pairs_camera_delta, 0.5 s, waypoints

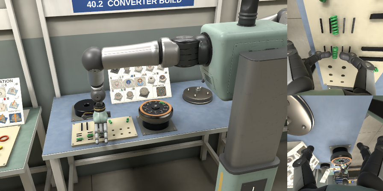R 384 -65 1493, -31 88 35, 22 43 -88, 119, tips 0 -69 145, 23 103 129, 0 67 147, -23 103 129. L -225 210 1377, 3 92 39, -12 -39 91, 20, tips 0 19 129, 23 -103 129, 0 -18 131, -23 -102 130. Base. Camera 827, -2 -88 -47

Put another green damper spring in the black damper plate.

R: position x=+0 y=+0 z=+0 grip=-1 thumb thumb_x=+0 thumb_y=+0 thumb_z=+0 index index_x=+0 index_y=+0 index_z=+0 middle middle_x=+0 middle_y=+0 middle_z=+0 ring ring_x=+0 ring_y=+0 ring_z=+0 | L: position x=+0 y=+1 z=-1 rotation rx=-0.1 ry=+0.0 rz=+0.0 grip=-11 thumb thumb_x=+0 thumb_y=-4 thumb_z=+0 index index_x=+0 index_y=+0 index_z=+0 middle middle_x=+0 middle_y=+7 middle_z=+0 ring ring_x=+0 ring_y=+0 ring_z=+0 | base forward=+0 left=+0 turn_left=+0.0
